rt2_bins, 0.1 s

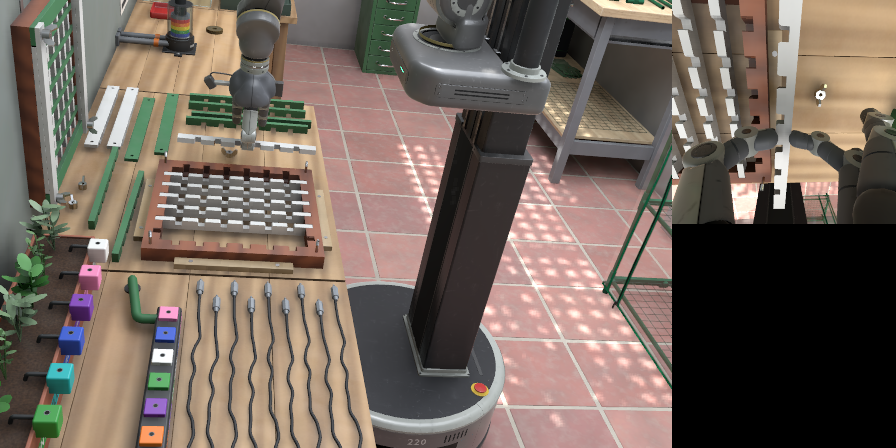R 463 0 856, 1 -4 -100, -3 -100 4, 12, tips 0 -20 158, 30 106 171, 0 16 160, -30 106 170. Base. Camera 512 1468 1600, -16 -83 -54, -99 10 13

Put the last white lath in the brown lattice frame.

0 130 149 130 127 129 129 255 128 128 128 128 128 128 128 128 128 128 128 128 128 128 128
